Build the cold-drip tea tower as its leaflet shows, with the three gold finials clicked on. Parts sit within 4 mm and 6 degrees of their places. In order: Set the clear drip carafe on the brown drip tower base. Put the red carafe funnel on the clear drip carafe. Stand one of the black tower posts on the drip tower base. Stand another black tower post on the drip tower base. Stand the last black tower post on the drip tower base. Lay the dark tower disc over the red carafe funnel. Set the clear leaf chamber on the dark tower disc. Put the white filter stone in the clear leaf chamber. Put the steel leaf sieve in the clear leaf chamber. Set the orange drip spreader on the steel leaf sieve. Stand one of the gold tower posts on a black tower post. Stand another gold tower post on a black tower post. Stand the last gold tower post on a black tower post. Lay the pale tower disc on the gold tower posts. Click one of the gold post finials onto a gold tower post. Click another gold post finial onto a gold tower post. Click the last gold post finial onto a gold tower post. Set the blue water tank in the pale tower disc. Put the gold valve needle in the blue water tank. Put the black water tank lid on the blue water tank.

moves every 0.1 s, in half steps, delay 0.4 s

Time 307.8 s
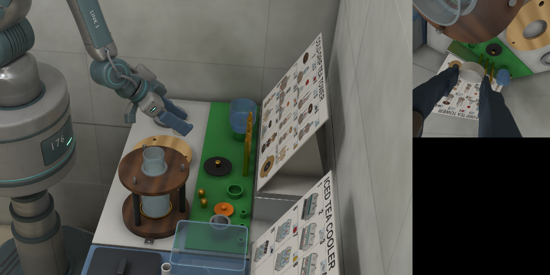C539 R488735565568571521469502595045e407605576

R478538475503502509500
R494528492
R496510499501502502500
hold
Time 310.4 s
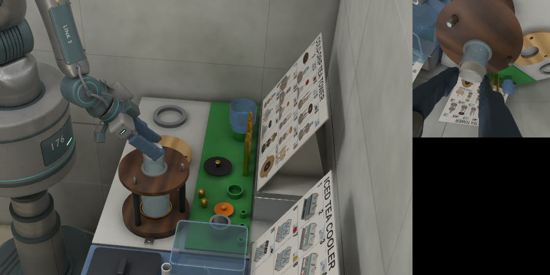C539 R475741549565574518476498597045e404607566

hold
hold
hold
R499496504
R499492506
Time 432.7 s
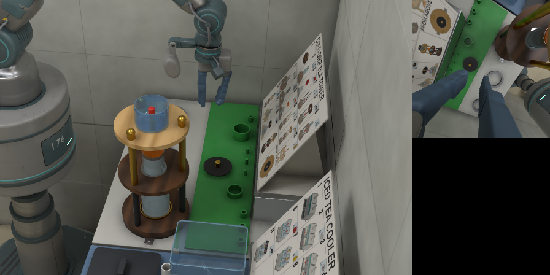C539 R507740584497600500400497495028e433618593

R508602512500508498500
R504598508500506496500
R502586504500504496500
R500570502502504498500
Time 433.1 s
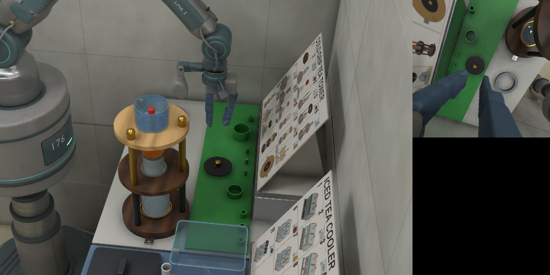C539 R511762588498600500400498502028e446629594

R498546500
R496520498
hold
hold
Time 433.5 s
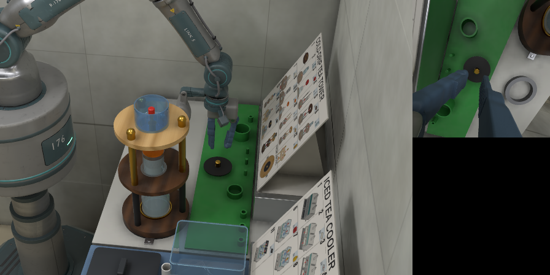C539 R512781590499600500400499505028e455641594

hold
hold
hold
hold
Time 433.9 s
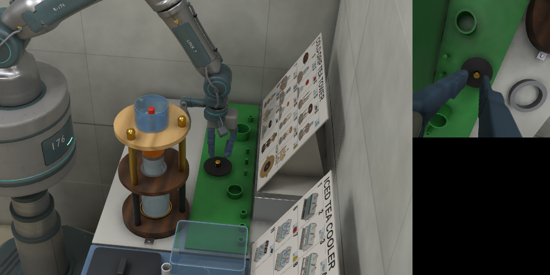C539 R512784590499600500400499506028e456643594

R498496498
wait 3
R498516498498500498500
R498532500
R498538500
R500530500
R502526498
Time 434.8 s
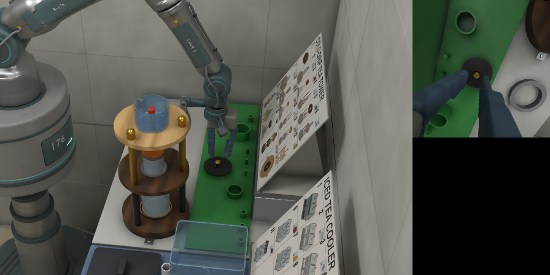C539 R512785589500600500400500506028e456644594

R504518498
R502510498
hold
hold
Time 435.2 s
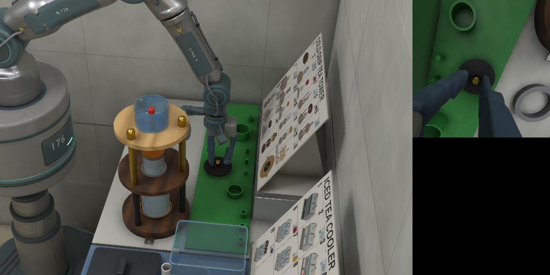C539 R513793589500600499400500506028e460649594

R498496500500500500480
hold
hold
hold
hold
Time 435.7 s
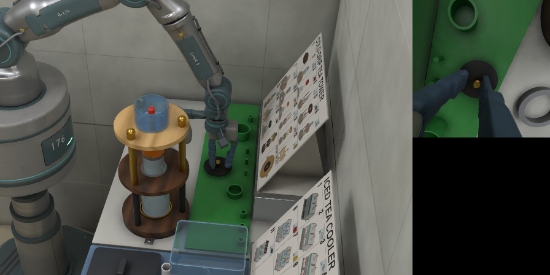C539 R513794589500600499400500506028e460651594

hold
hold
hold
R498472498
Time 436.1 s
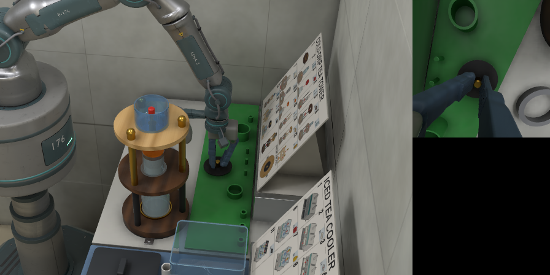C539 R513794589500600499400500506014e460651594

R496442498
R496412498
R494402496
R494390492
R489386489500502500500
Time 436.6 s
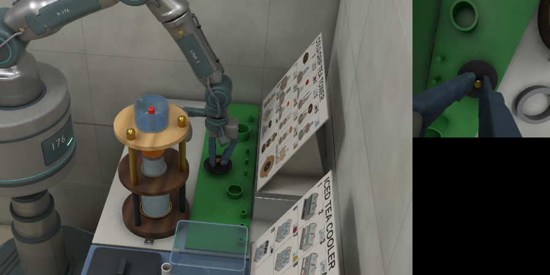C539 R513789589500600499400500506014e458646594

R485384487
R481386485
R479388481
R476388475500502502500
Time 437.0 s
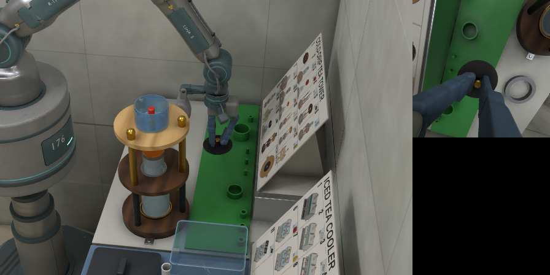C539 R512767588501600499400501506014e448632594

R472390470
R468394466
R463396463500502500500
R459400457
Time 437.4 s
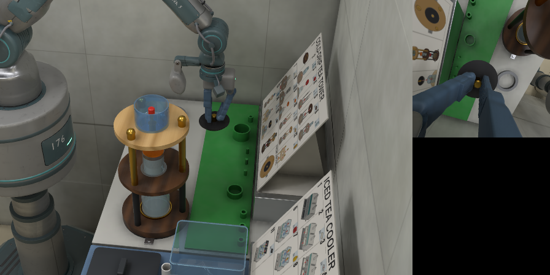C539 R508743584501600499400501507014e434618593

R454404451500502502500
R450410448500502502500
R445416442
R438424437
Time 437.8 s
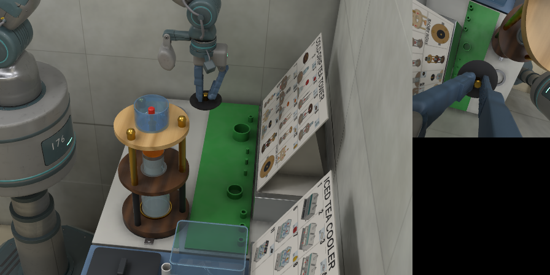C539 R501721576501600500400501508014e420608592

R434434432500502500500
R429444426
R427464422
R426484423498502502500
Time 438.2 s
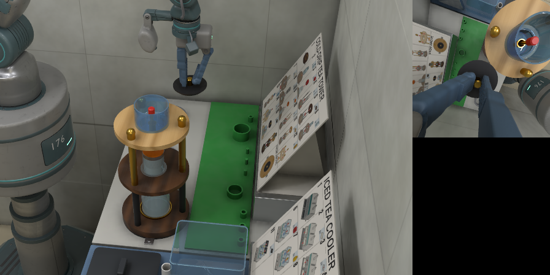C539 R489703564501600500400501509014e405602590

R444512441
R464528463
R484526484
hold
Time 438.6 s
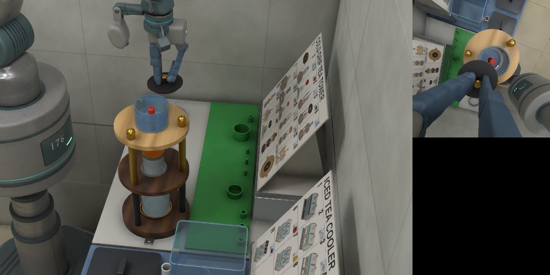C539 R474695548501600500401501510014e394598588

hold
hold
hold
hold
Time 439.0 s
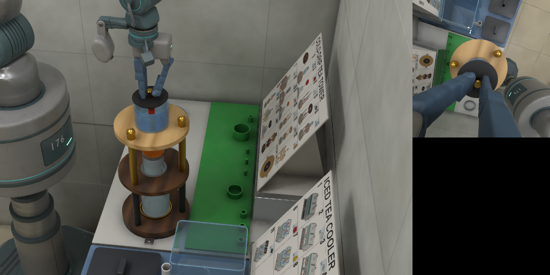C539 R470700543500600500401500511014e394598587

hold
hold
R498498502
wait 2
R498502502500500504500
R500506502501500508500
R502510502501500508500
R500510502501500506500
R498510502
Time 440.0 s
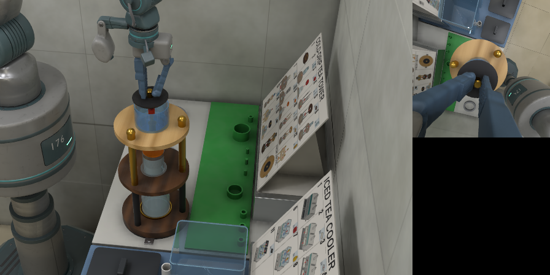C539 R470700543500600500401500511014e394599587

R498508502
R498510502
R498510500
hold
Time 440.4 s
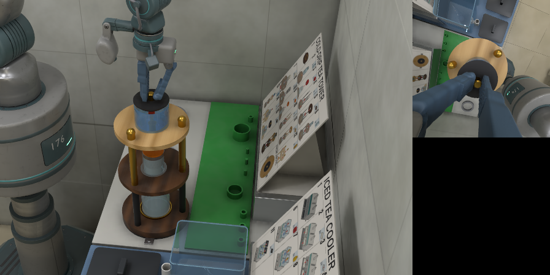C539 R470703543495600500401495511014e398600585

hold
hold
R498498502500500500511
hold
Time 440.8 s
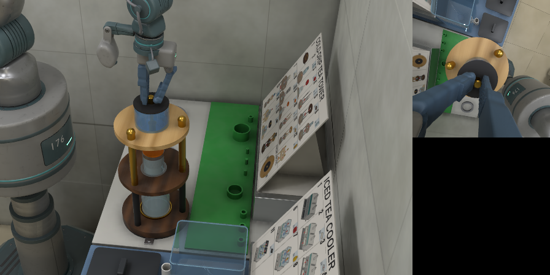C539 R470705543495600500401495511014e399600585

hold
hold
hold
R496494502
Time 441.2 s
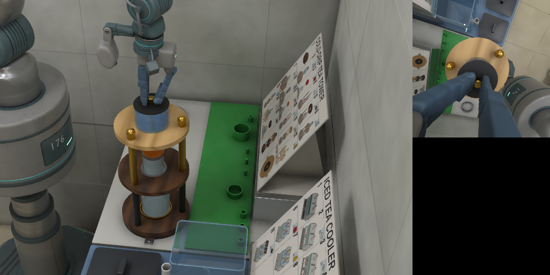C539 R470705543495600500401495511015e399600585

R494490501
R491464495
R492436485500500500511
R488422459
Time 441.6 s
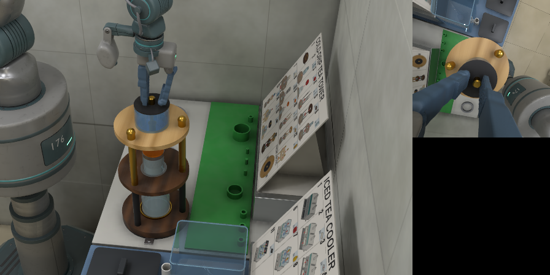C539 R470705543495600500401495511025e398600585

R482430429500500500520
R480444408
R477456400
R475474398
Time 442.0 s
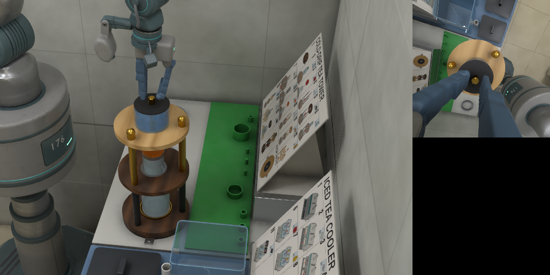C539 R469696541495600500401495511026e395599585

R475494398
R480516422
R487534455
R494528485
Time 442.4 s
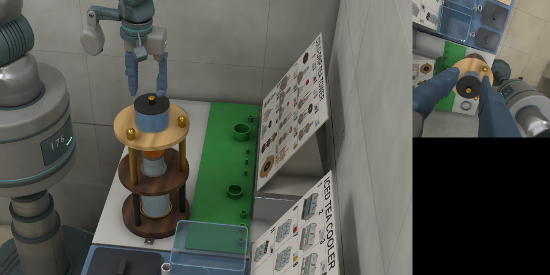C539 R465685521495600501401495511045e397601578

hold
R498500504
hold
hold
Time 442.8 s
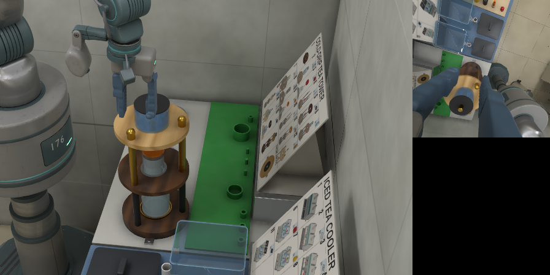C539 R462689507495600501401495511045e399604571

hold
hold
hold
R498496504
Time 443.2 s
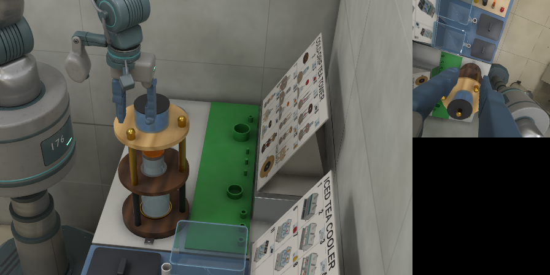C539 R462690507495600500401495511045e399604571

hold
hold
R498498504
hold
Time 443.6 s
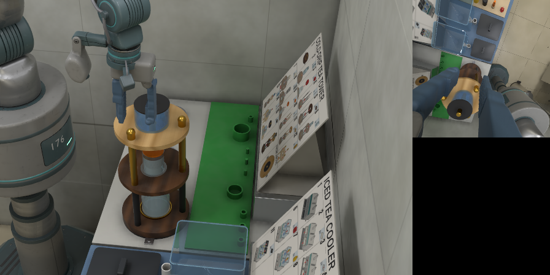C539 R462690507495600500401495511045e399604571

hold
hold
hold
hold
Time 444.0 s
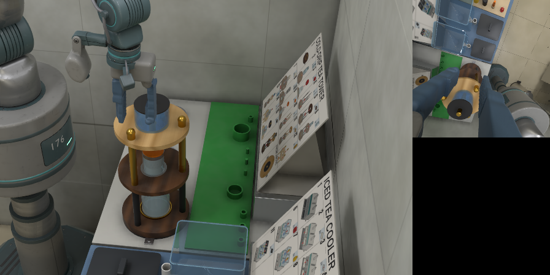C539 R462690507495600500401495511045e399604571

done
